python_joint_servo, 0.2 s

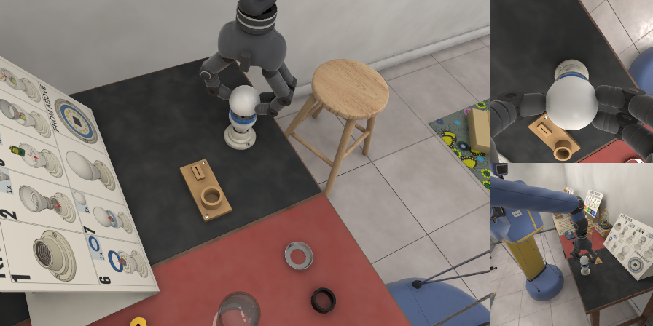R joints 112 22 -121 99 -65 16 -22, 783 -72 112, 0 0 -100, -99 -13 0, 48, tips 0 -37 161, 15 34 160, -15 33 161. Torso joints 646. Camera 639 401 664, 14 -53 -84, -92 -39 9
arm.servo_j([1.952, 0.384, -2.104, 1.735, -1.135, 0.282, -0.381])
arm.gripper.move(0.048)
arm.move_thumb(0.000, -0.037, 0.161)
arm.move_index(0.015, 0.034, 0.160)
arm.move_middle(-0.015, 0.033, 0.161)
torso.move(0.646)

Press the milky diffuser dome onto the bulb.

arm.servo_j([1.943, 0.382, -2.106, 1.732, -1.132, 0.276, -0.382])
arm.gripper.move(0.033)
arm.move_thumb(0.000, -0.032, 0.160)
arm.move_index(0.015, 0.030, 0.159)
arm.move_middle(-0.015, 0.031, 0.160)
